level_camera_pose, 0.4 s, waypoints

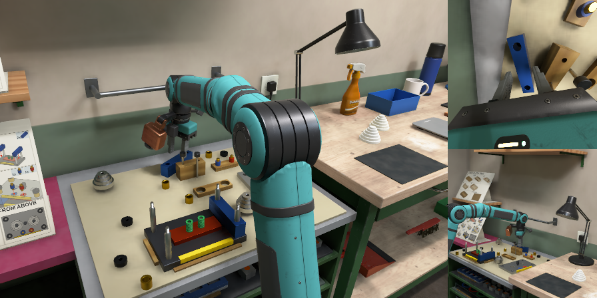R -137 529 1004, -9 99 5, 85 10 -52, 43. Camera 601, 2 45 89, 100 -4 0
R466632501491599505585510448043

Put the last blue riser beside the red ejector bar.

R466640501
